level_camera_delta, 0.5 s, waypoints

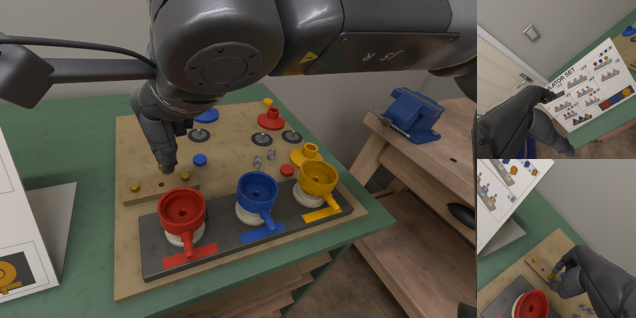R -84 221 228, 0 100 1, -56 -1 83, 3, tips 15 33 124, 16 58 126, 7 44 63, -10 42 57, -21 41 51. L -450 13 -39, 0 100 0, 36 0 -93, 96, tips 15 12 123, 21 -106 124, 4 -106 125, -13 -107 122, -28 -104 102. Base. Head -22 30. Camera 346, 6 68 73, 100 -9 0

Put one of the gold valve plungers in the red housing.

R533513449500501500497t501509497i501491497m500500500r500500500l500501499 L500500500500500500500 B500500500 E501500
